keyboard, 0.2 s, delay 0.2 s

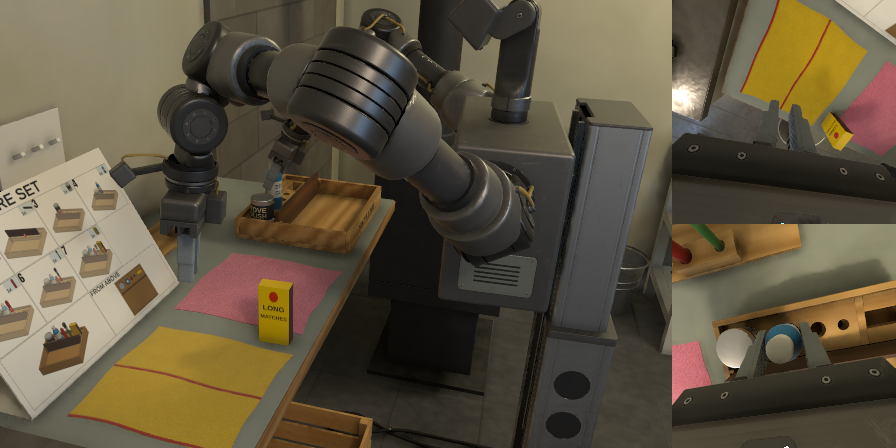R -135 533 1460, -41 91 12, 27 0 96, 39. L -187 415 782, -8 100 0, 4 1 100, 14. Base. Camera 638, 1 40 92, 100 -3 0

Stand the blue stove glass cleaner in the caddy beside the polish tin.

R> d1 f4 x6
